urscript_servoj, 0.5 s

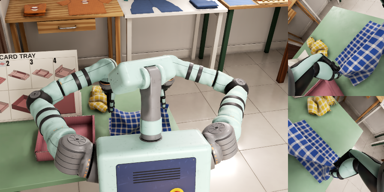R joints 96 58 -59 102 131 -121 106, 514 -134 101, -52 -1 -85, 85 1 -52, 0, tips 12 31 105, 17 42 105, 3 39 106. L joints 96 51 -57 101 131 -125 114, 511 91 102, -52 -1 -85, -85 0 52, 0, tips 12 -39 104, 21 -39 105, 3 -38 105. Torso joints 125. Base. Camera -636 157 972, 81 -14 -57, -16 -99 3
servoj([1.6733, 1.0084, -1.0347, 1.7884, 2.2777, -2.1119, 1.8515]) # right
rq_move(255) # right
set_thumb([0.012, 0.031, 0.105]) # right
set_index([0.017, 0.042, 0.105]) # right
set_middle([0.003, 0.039, 0.106]) # right
servoj([1.6801, 0.8838, -1.0019, 1.7574, 2.2778, -2.1759, 1.9888]) # left
rq_move(255) # left
set_thumb([0.012, -0.039, 0.104]) # left
set_index([0.021, -0.039, 0.105]) # left
set_middle([0.003, -0.038, 0.105]) # left
set_torso([0.125])
set_base([0.000, 0.000, 0.0000])

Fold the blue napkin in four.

servoj([1.6605, 0.9274, -1.0669, 1.5983, 2.3085, -2.1407, 1.7537]) # right
set_thumb([0.014, 0.046, 0.099]) # right
set_index([0.016, 0.032, 0.101]) # right
set_middle([0.004, 0.034, 0.103]) # right
servoj([1.6605, 0.8082, -1.0219, 1.5643, 2.3037, -2.1945, 1.8774]) # left
set_thumb([0.014, -0.051, 0.098]) # left
set_index([0.016, -0.030, 0.101]) # left
set_middle([0.004, -0.034, 0.102]) # left
set_base([0.000, 0.000, -0.0001])
